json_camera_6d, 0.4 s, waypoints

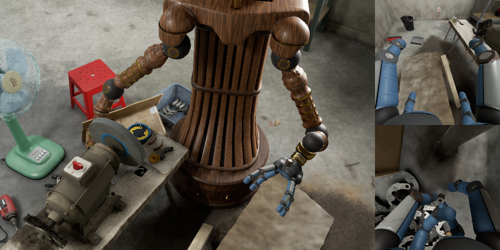R -510 367 2308, 9 66 74, -6 75 -66, 10, tips 0 -11 178, 48 0 179, -1 18 176, 26 0 113. L 303 277 1492, -66 75 -4, -69 -63 -34, 195, tips 0 110 179, 110 0 179, 0 -110 179, -110 0 179. Base. Camera 2021, 3 -68 -74
{"right": {"position": [-0.510, 0.367, 2.308], "rotation": [0.994, -0.016, -0.111, -0.062, 0.749, -0.660], "gripper": 0.010, "thumb": [0.000, -0.011, 0.178], "index": [0.048, 0.000, 0.179], "middle": [-0.001, 0.018, 0.176], "ring": [0.026, 0.000, 0.113]}, "left": {"position": [0.303, 0.277, 1.492], "rotation": [0.282, 0.201, -0.938, -0.692, -0.634, -0.344], "gripper": 0.195, "thumb": [0.000, 0.110, 0.179], "index": [0.110, 0.000, 0.179], "middle": [0.000, -0.110, 0.179], "ring": [-0.110, 0.000, 0.179]}, "base": [0.000, 0.000, 0.000]}

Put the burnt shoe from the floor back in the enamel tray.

{"right": {"position": [-0.536, 0.299, 2.271], "rotation": [0.991, 0.018, -0.135, -0.100, 0.770, -0.631], "gripper": 0.000, "thumb": [0.000, -0.004, 0.174], "index": [0.048, 0.000, 0.179], "middle": [-0.001, 0.008, 0.171], "ring": [0.026, 0.000, 0.114]}, "left": {"position": [0.303, 0.277, 1.492], "rotation": [0.283, 0.201, -0.938, -0.692, -0.635, -0.345], "gripper": 0.195, "thumb": [0.000, 0.110, 0.179], "index": [0.110, 0.000, 0.179], "middle": [0.000, -0.110, 0.179], "ring": [-0.110, 0.000, 0.179]}, "base": [0.000, 0.000, 0.000]}
